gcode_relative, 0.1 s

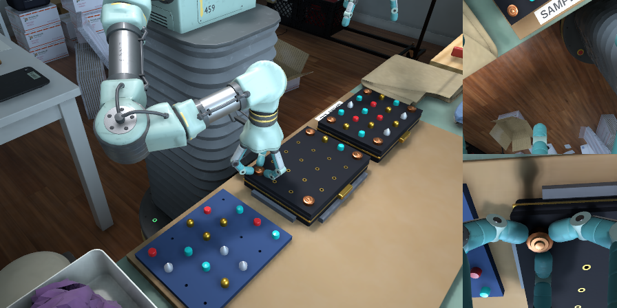R 397 -170 65, 0 0 -100, 53 85 0, 25, tips 0 -21 132, 18 7 132, -16 14 133. L 343 296 304, 0 0 -100, 0 -100 0, 142, tips 0 82 147, 71 -41 147, -71 -41 147. Base. Camera 796 -679 661, -53 55 -64, 72 70 1

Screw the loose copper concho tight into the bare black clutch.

T1 G91 G1 X0.1 Y-0.3 Z0.4 A0.0 B0.0 C0.0 S29.8
T1 M100 (index) 0.4 2.0 0.5
T1 M100 (middle) -1.7 -1.0 0.1
